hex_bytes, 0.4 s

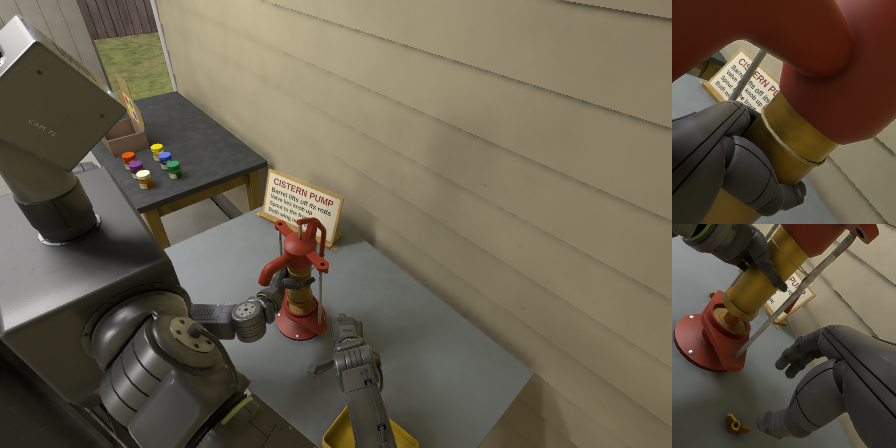R 38 741 444, -2 96 28, -6 -28 96, 44, tips 12 11 105, 20 68 106, 5 68 105, -9 34 55, -18 33 50. L -42 701 608, 90 18 39, 40 2 -92, 31, tips 11 -18 102, 16 -67 106, 4 -58 105, -10 -64 102, -25 -80 90. Base. Camera 893, 3 66 75, 100 -4 0

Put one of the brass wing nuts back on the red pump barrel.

8008008008008008007478008008008008008008008008008008008008008008007BE7E780A7FC8407ECCB3800800800800800800800800800800800800800800800800800800
